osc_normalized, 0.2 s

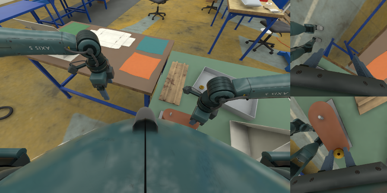R 300 -215 959, 0 0 -100, 83 -56 0, 29. L 414 166 1034, 0 0 -100, 100 4 0, 86. Base. Head 0 55. Camera 101 0 1420, 57 0 -82, 0 -100 0

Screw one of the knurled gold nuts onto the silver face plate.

[0.000, 0.000, -0.006, 0.000, 0.000, 0.000, 0.99, 0.000, 0.000, 0.000, 0.000, 0.000, 0.000, -0.57, 0.000, 0.000, 0.000, 0.000, 0.000]
